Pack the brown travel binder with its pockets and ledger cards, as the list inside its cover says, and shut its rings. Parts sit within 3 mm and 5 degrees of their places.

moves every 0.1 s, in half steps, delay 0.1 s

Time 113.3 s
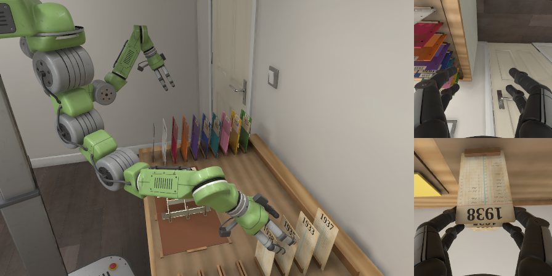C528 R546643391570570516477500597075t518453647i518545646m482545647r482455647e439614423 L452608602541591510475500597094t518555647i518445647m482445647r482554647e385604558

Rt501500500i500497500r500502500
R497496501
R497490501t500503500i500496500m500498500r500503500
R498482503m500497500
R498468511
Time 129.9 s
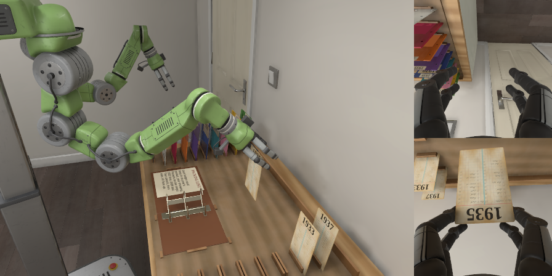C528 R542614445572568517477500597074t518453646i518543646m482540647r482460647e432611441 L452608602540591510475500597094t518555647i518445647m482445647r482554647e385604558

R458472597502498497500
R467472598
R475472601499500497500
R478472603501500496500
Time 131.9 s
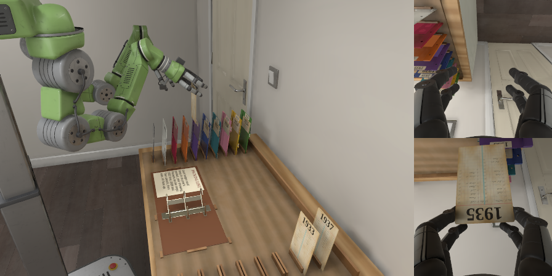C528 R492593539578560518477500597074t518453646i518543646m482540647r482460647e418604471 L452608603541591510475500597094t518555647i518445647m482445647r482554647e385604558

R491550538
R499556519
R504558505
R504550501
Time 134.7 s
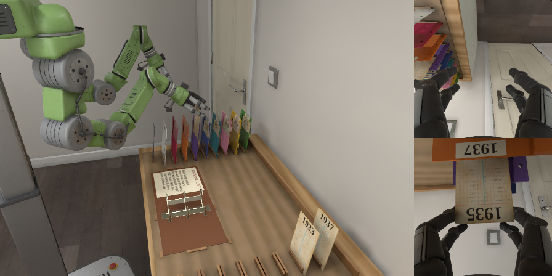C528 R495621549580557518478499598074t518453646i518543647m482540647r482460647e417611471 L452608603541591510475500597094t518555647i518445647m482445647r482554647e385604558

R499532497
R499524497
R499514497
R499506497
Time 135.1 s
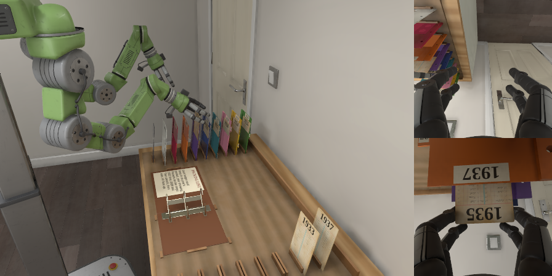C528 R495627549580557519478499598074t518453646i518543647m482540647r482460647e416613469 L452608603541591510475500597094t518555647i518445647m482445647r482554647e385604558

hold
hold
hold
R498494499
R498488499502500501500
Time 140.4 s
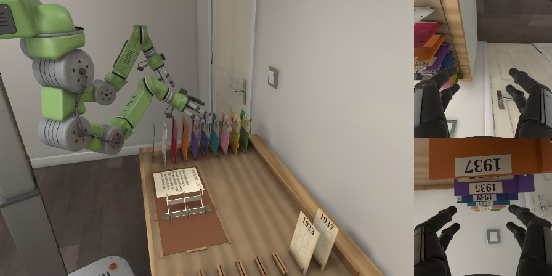C528 R495623547583552520478498598094t518445647i518555647m482554647r482445647e415614467 L452608603541591510475500597094t518555647i518445647m482445647r482554647e385604558

R519466411
R528474398
R538480398
R554488406499502502500
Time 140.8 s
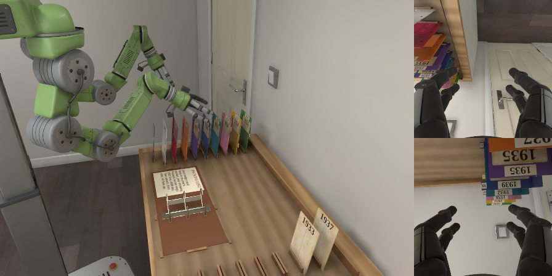C528 R499617531583552520477498597094t518445647i518555647m482554647r482445647e413615457 L452608603541591510475500597094t518555647i518445647m482445647r482554647e385604558

R571498418
R581504427499500504500
R583506428498500506500
R579506420
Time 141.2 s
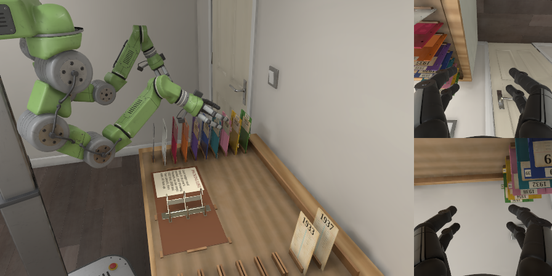C528 R513616514582554520478498597094t518445647i518555647m482554647r482445647e413615451 L452608603541591510475500597094t518555647i518445647m482445647r482554647e385604558

R566508410498500503500
R555508402498500503500
R547506396499502504500
R539508393498502506500
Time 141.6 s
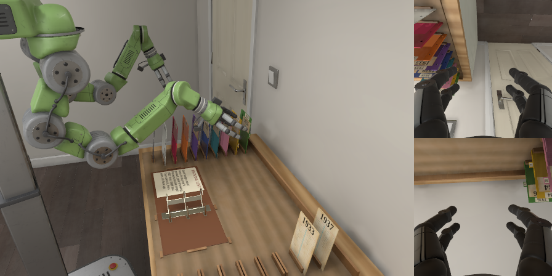C528 R528618496580557520477498597094t518445647i518555647m482554647r482445647e416614450 L452608603541591510475500597094t518555647i518445647m482445647r482554647e385604558

R533508392497500505500
R534508393497500505500
R541508394498500506500
R548508397498502506500
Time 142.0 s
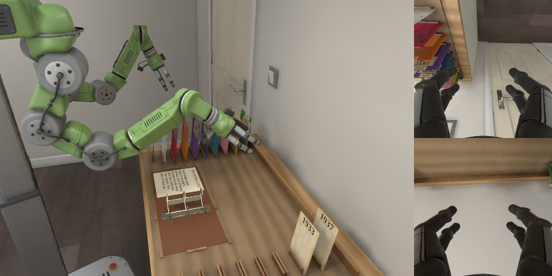C528 R536620473577561519477499597094t518445647i518555647m482554647r482445647e419614447 L452608603541591510475500597094t518555647i518445647m482445647r482554647e385604558

R554510399497502505500
R559510400497500505500
R559508402498500506500
R559506402498502506500
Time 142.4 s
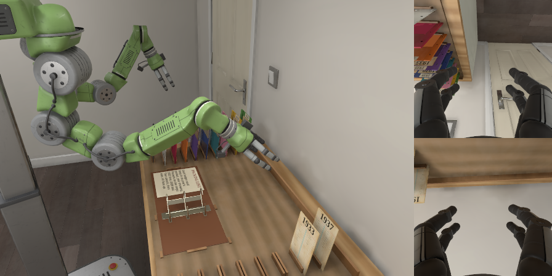C528 R547622452574564518477499597094t518445647i518555647m482554647r482445647e429611443 L452608603541591510475500597094t518555647i518445647m482445647r482554647e385604558

R558508401497502505500
R556508400498500503500
R555508402498500503500
R550512401498502503500
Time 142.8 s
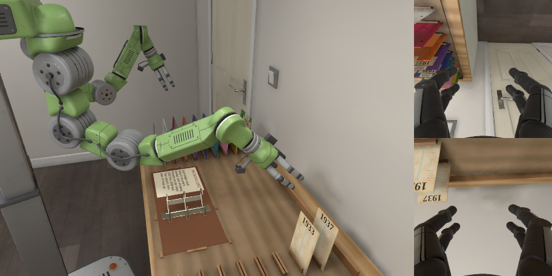C528 R560625432572567518476499597094t518445647i518555647m482554647r482445647e444606436 L452608602541591510475500597094t518555647i518445647m482445647r482554647e385604558

R542518400498502503500
R533522402
R525522406
R517520422
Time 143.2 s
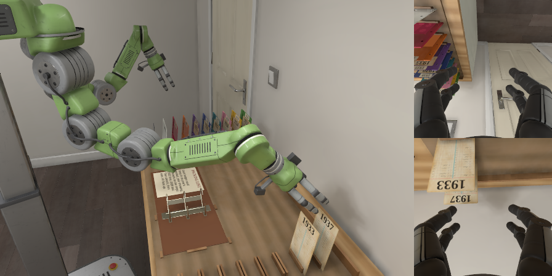C528 R570628410570569517476499597094t518445647i518555647m482554647r482445647e455600426 L452608602541591510475500597094t518555647i518445647m482445647r482554647e385604558

R510514446
R505506472
hold
hold
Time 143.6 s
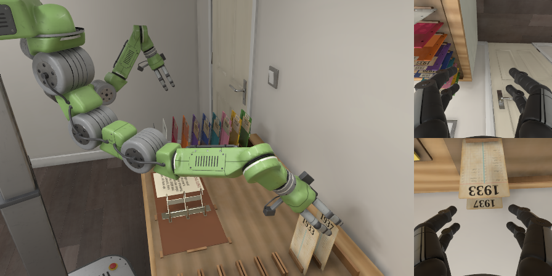C528 R573632398570569517477499597094t518445647i518555647m482554647r482445647e459597419 L452608602541591510475500597094t518555647i518445647m482445647r482554647e385604558

R498498503
hold
R497502501t500502500i500498500m500498500r500502500
R496508502
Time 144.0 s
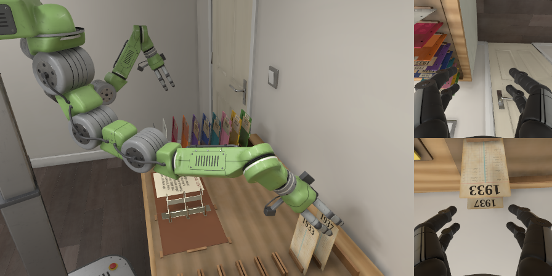C528 R573632398570569517477500597094t518445647i518555647m482554647r482445647e459597419 L452608602541591510475500597094t518555647i518445647m482445647r482554647e385604558

R495518504t500502500
R494528505
R494534505
R493534503
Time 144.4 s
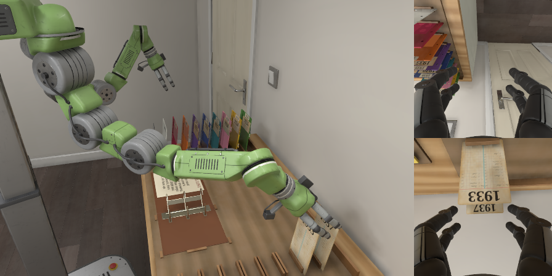C528 R573636398570569517477500597090t518447646i518553647m482553647r482447647e459599420 L452608602541591510475500597094t518555647i518445647m482445647r482554647e385604558

R494528501
R494518501
R494508501
hold
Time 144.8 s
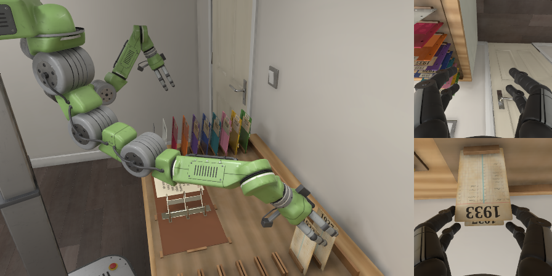C528 R572642399570569517477500597090t518447647i518553647m482553647r482447647e458601420 L452608602541591510475500597094t518555647i518445647m482445647r482554647e385604558

hold
hold
R497498501
hold
R496498502
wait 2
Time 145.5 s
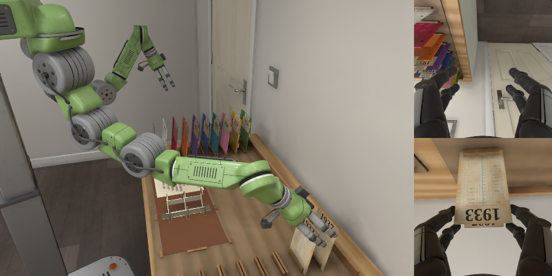C528 R572643399570569517477500597090t518447646i518553647m482553647r482447647e458602420 L452608602541591510475500597094t518555647i518445647m482445647r482554647e385604558

hold
Rt500504500i500495500m500495500r500506500
Rt500510500i500490500r500510500
Ri500496500m500495500r500505500
Rt500501500i500496500m500495500r500505500
Rt500495500i500496500m500495500r500503500
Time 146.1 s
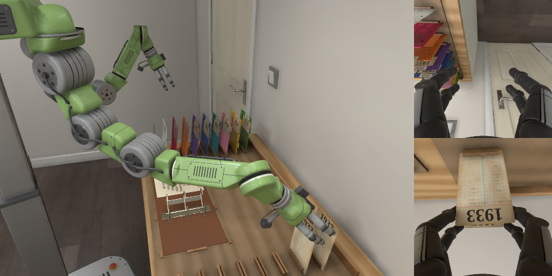C528 R572643399570569517477500597075t518455647i518546647m482548646r482454647e458602421 L452608602541591510475500597094t518555647i518445647m482445647r482554647e385604558

Rt500496500i500497500m500498500
R496494502t500501500i500497500m500497500r500503500
R497486501i500497500r500504500
R498474506m500497500
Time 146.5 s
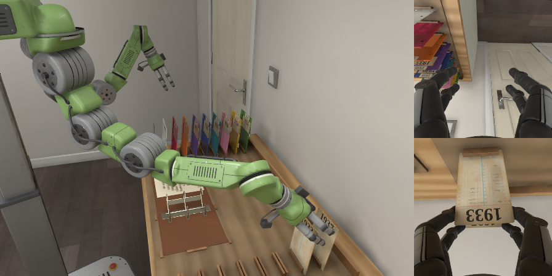C528 R572643399570569517477500597077t518451647i518544647m482544646r482457647e458602421 L452608602541591510475500597094t518555647i518445647m482445647r482554647e385604558

R497460515t500502500i500496500r500503500
R494452534t500503500m500498500
R488446557
R483444578
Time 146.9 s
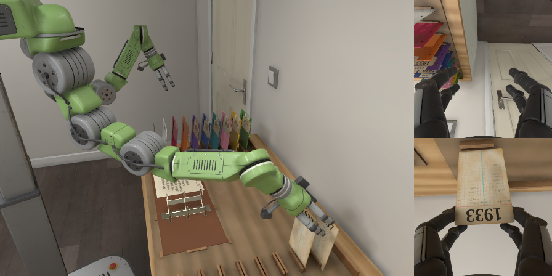C528 R572636402570569517477500597074t518453646i518543647m482542646r482460647e457601422 L452608602540591510475500597094t518555647i518445647m482445647r482554647e385604558

R478444589
R473448593500498500500
R466452593
R452458588
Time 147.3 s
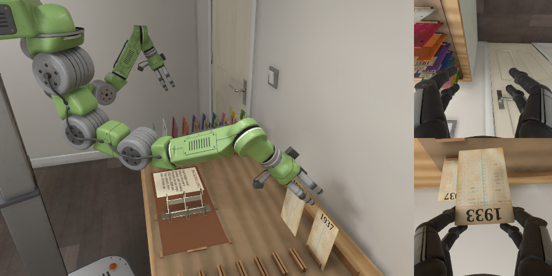C528 R568625420570569516477500597074t518453646i518543647m482541647r482461647e452602430 L452608602540591510475500597094t518555647i518445647m482445647r482554647e385604558

R438464584501500498500
R426470580
R420472578501498498500
R417472579502498497500
